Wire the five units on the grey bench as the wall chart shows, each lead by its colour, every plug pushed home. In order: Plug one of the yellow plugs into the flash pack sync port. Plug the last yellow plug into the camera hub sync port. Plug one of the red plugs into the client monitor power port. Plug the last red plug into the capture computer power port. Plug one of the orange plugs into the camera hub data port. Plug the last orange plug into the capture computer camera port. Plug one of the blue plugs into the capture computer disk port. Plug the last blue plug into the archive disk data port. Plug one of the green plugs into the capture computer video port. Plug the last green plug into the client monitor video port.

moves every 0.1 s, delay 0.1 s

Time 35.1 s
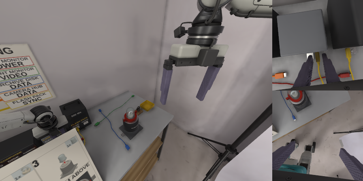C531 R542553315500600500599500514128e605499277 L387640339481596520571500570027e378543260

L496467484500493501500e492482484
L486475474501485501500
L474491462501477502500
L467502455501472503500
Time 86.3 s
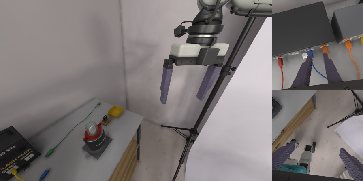C531 R542552316500600500599500514128e605499277 L335629243472593523563500577032e385547164

L536506551498532498500e478501525
L537505551498532498500e476501531
L537505551498532498500e476502535
L536505551498532499500e476502540
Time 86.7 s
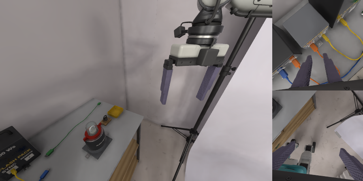C531 R542552316500600500599500514128e605499277 L352631265487595529592501538032e375547177

L536505551498531499500e477501545
L533504545498528499500e481501546
L527503537499524500500e487502539
L518502525500516500500
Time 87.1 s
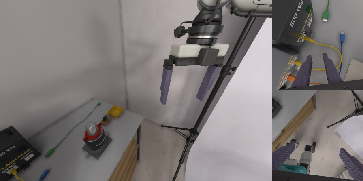C531 R542552316500600500599500514128e605499277 L367633286502596528600500494032e367548196

hold
L501500502500501500500
hold
hold
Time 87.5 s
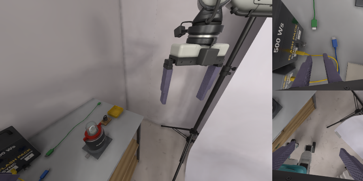C531 R542552316500600500599500514128e605499277 L371634290504596527599500484032e366548200

L513505504
L526510509
L535514513
L536517514
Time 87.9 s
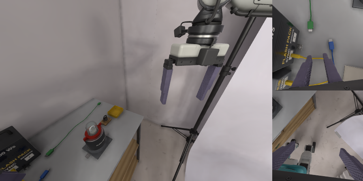C531 R542552316500600500599500514128e605499277 L378636293504596527599500484032e365548205

L528521510
L517524507
L508525504
L502523501
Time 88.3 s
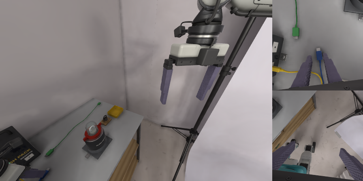C531 R542552316500600500599500514128e605499277 L389646297504596527599500484032e365550215

L500513500
L500504500
hold
hold
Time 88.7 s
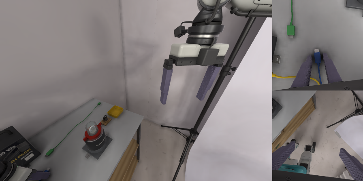C531 R542552316500600500599500514128e605499277 L389651297504596527599500484032e365550216

L500500500500500500468
hold
hold
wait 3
L500497500
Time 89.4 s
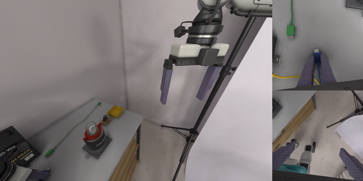C531 R542552316500600500599500514128e605499277 L389651297504596527599500484017e365550216

L500483500
L498467500
L491460497500503500500
L481462492499507500500
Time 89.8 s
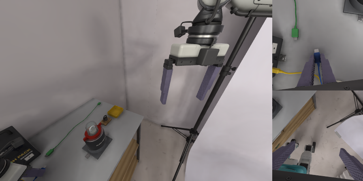C531 R542552316500600500599500514128e605499277 L387639296504596528598501483017e365548210

L466478483498509500500
L454494472498507500500
Re501500500 L455501459499496500500e510501458
L463500449500486500500e516502449
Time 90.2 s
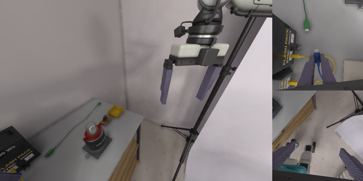C531 R542552315500600500599500514128e605499277 L370633284506597525597500477017e368547195

L468500446500481501500e520500450
L468500444500479500500e523498454
L468500445500479500500e525497458
L468500445500479500500e526498462
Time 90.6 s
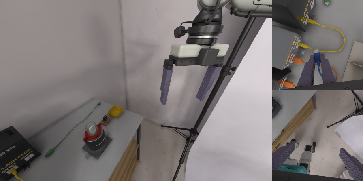C531 R542552316500600500599500514128e605499277 L355633260498596527600500508017e378547173

L469500445499479500500e526498467
L469499445499479500500e525498472
L468499445500479501500e524498476
L468500444500479501500e522499480
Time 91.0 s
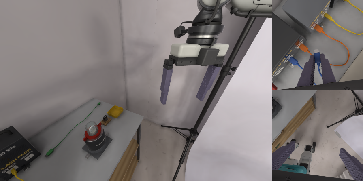C531 R542552316500600500599500514128e605499277 L341633236490596525592500539017e389546160

L468500444500479500500e519500483
L468499445500479500500e515500488
L469500445499479500500e512500491
L469500445499479501500e508501494
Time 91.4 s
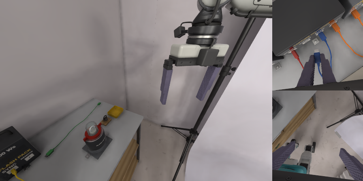C531 R542553316500600500599500514128e605499277 L327633212483596521575499566017e396547154

L468499445500479501500e506502496
L468500447500480501500e502503499
L471507455499483501500e496508503
L476516467499487501500e490511507
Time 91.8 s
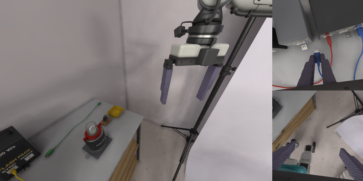C531 R542552316500600500599500514128e605499277 L313633189477596515552499585017e396548154

L483522484499492501500
L489523498
L495515502
hold
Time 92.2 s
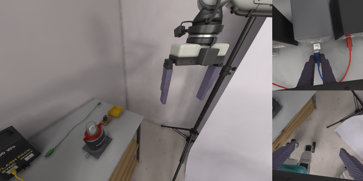C531 R542552316500600500599500514128e605499277 L308642185475596513546500589017e393553157

hold
L500500501
hold
L495500504
L491500506
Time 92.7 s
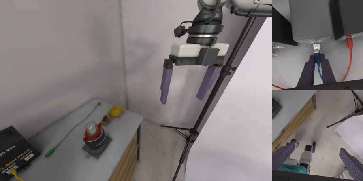C531 R542552316500600500599500514128e605499277 L307642186475596512546500589017e392553158

L491500506
L492500504
L493500503
L494500503
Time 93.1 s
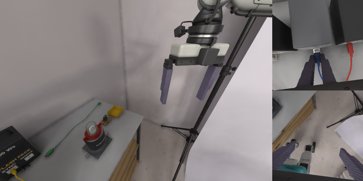C531 R542552316500600500599500514128e605499277 L304642188475596513546500589017e389554160

L494500504
L492500505
L490500506
L488500507
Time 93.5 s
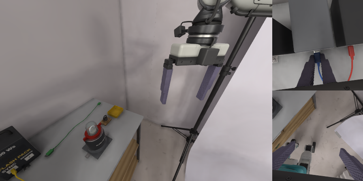C531 R542552316500600500599500514128e605499277 L302642189477597512546500589017e386554163

hold
hold
L497500503
L501500501
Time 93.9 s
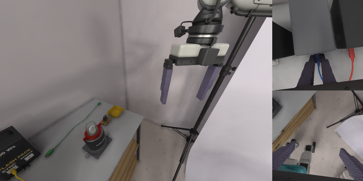C531 R542552316500600500599500514128e605499277 L301642189477597512546500589017e386554164

L502500501
L502500501
hold
hold
L502500501501500499527
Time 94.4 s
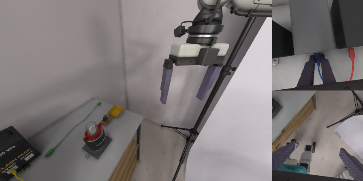C531 R542552316500600500599500514128e605499277 L301642189475596512546501589017e387554162

hold
hold
L502500501500501500500
hold
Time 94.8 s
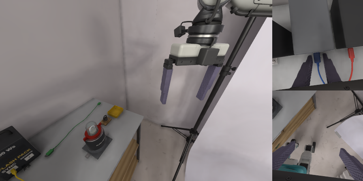C531 R542552316500600500599500514128e605499277 L301642189475596513546500589044e387554162

L500500499
L502493498
L505479497e508491492
L510470503500498500500e511485489
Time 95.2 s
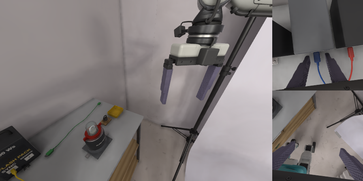C531 R542552316500600500599500514128e605499277 L302640189475596513546500589044e389552160

L516468514500495500500e510480489
L522476528500491499500e508478493
L528489542500487499500e503481498
L532500550500485500500e497487503
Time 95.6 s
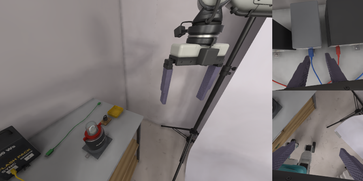C531 R542552316500600500599500514128e605499277 L310628197474596510537500593044e392543157

L534503552500485500500e491492508
L534503553501485499500
L534503552501484499500
L533503552500484499500
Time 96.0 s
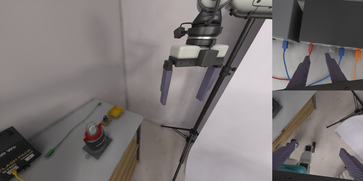C531 R542553316500600500599500514128e605500277 L326630220472596504515500599044e387541162

L533502552500484499500e474505529
L533502552501484500500e474510532
L534502552501484500500e473510539
L534502552500484500500e471509549
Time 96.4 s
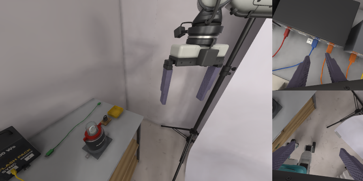C531 R542552316500600500599500514128e605499277 L341630243472596497491500600044e375543178

L534503552500484499500e474510554
L533502552501484499500e478509558
L533503551500484500500
L533502552500485500500
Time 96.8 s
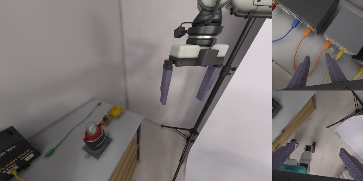C531 R542553316500600500599500514128e605499277 L356631265474596491467500594044e366547203

L533502552500485500500
L533502552501484500500
L534502552501484500500
L531502553500485499500
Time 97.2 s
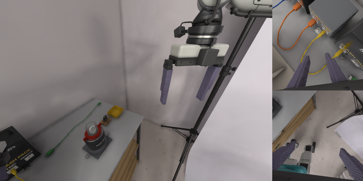C531 R542552316500600500599500514128e605499277 L371632288477596485445500584044e366550232

L525503556500485499500e519504562
L517502559501485500500
L509501561501486501500
L504502556501488500500
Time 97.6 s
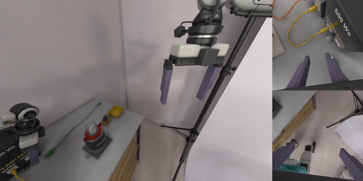C531 R542552316500600500599500514128e605499277 L381633313481596479427501568044e378553260

L501502547501490500500
L500501531501493501500
L499501513
hold
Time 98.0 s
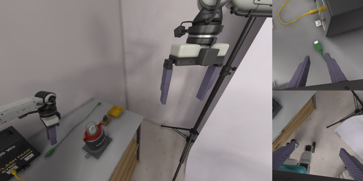C531 R542552316500600500599500514128e605499277 L383633330485596476418501558044e389555273

hold
L498500500
hold
L496505494
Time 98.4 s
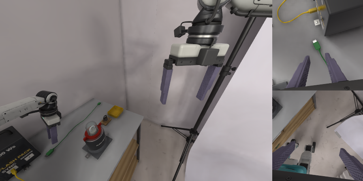C531 R542552316500600500599500514128e605499277 L382634331484596477419500558044e389555272

L489514484500499500500
L486523480500498500500
L488528483
L493529489
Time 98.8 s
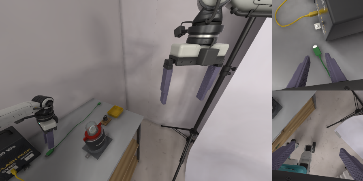C531 R542552316500600500599500514128e605499277 L377641324484596477418500557044e384558267

L497527495
L499520499
L500509500
hold
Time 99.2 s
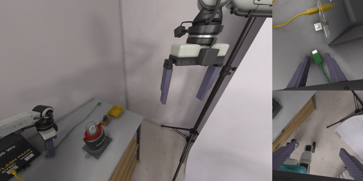C531 R542552316500600500599500514128e605499277 L376651322484596476418500557044e385562267

hold
L500500500501500500460
L500500500501500500460
L500500500500500500460
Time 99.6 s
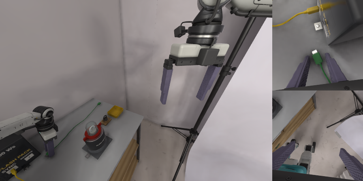C531 R542552316500600500599500514128e605499277 L376651322484596478418500557044e385562266

hold
hold
L500500500500500500474
hold
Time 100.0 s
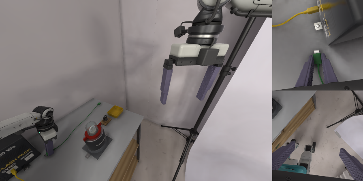C531 R542552316500600500599500514128e605499277 L376651322484596477418500557021e385562266

hold
L501491500500501500500
L503474499500504500500
L509462495500512499500
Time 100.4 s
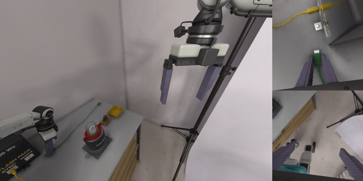C531 R542552316500600500599500514128e605499277 L377648322484596478419500558021e383559265

L518460489501524498500
L523462485501531498500
L524463485500533499500
L525463485499533498500e488482480
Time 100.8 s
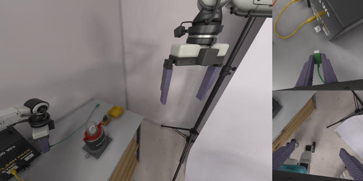C531 R542552316500600500599500514128e605499277 L384631317478597487446499584021e375551255

L525463485499533498500e490483482
L524463485499533498500e492486482
L524463485499533498500e493489484
L514467479499532498500e491489475
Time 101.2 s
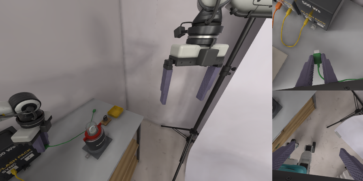C531 R542553316500600500599500514128e605499277 L395614311477597499493499600021e371545247

L497473468499529498500e487495459
L479483460499522498500e486500443
L465493457499514499500
L459500457499509499500
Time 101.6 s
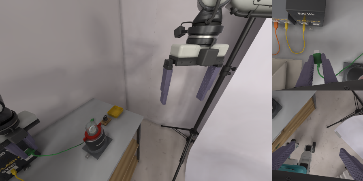C531 R542553316500600500599500514128e605499277 L391604296480598508532499595021e365544223

L457502458499507500500
L457504459499506502500
L456509460500506504500
L459521465503505508500
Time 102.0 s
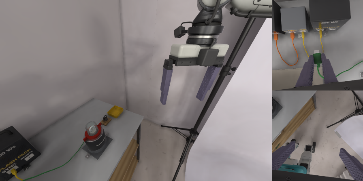C531 R542553316500600500599500514128e605499277 L372606278480598509542500591021e367548196

L463536473506503514500e519505453
Re499501500 L467543476508502516500e519503458
Re500499500 L469542473507501514500e521499462
L471533464505500508500
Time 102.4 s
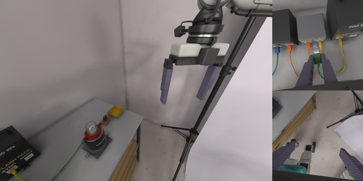C531 R542552316500600500599500514128e605499277 L355621265462591519546501589021e375548177

L471522454501500501500
L471513448498500496500
L471507446497500493500e525489474
L471505445496500492500e521491480
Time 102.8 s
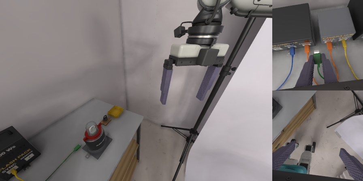C531 R542552316500600500599500514128e605499277 L342630245462591519546500589021e387544162

L471505445496500492500e515492487
L473509451496500494500e508495493
L476516463497500495500e499500501
L481522477497500497500e493505506
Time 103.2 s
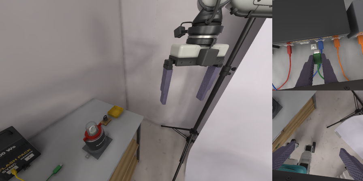C531 R542553316500600500599500514128e605500277 L329634223473595515546499589021e391543159

L487524492e490511508
L494519500e492508507
L498510502
L500502500
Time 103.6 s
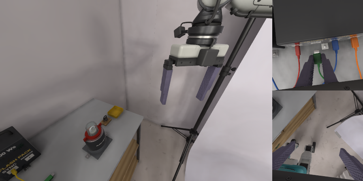C531 R542553316500600500599500514128e605499277 L325643219475596513546500589021e388545161

hold
hold
L495500503
L490500506
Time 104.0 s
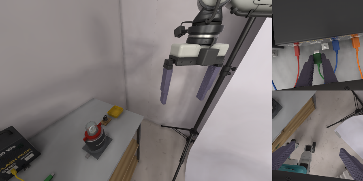C531 R542552316500600500599500514128e605499277 L324642220474596513546501589021e387545162

L489500506
L491500505
L493500503
L494500503
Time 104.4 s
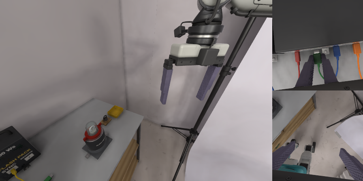C531 R542552316500600500599500514128e605499277 L321643222475596513546500589021e385546164

L493498504
L492498504
L489498505
L488499506
